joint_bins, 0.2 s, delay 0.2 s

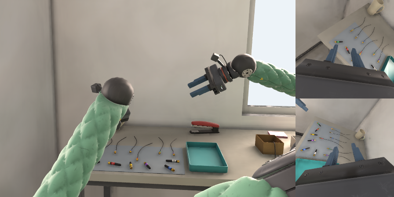R joints 81 67 -60 135 -115 57 1, 679 -198 1037, 74 49 -47, 67 -47 57, 42. L joints 51 39 -31 130 -133 99 48, 723 177 930, 68 -22 -70, -19 -97 13, 42. Torso joints 448. Camera -58 665 1202, 75 -64 -18, -65 -76 1

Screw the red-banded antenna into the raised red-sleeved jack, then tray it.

129 124 125 122 145 121 94 97 140 128 108 125 121 134 149 98 127
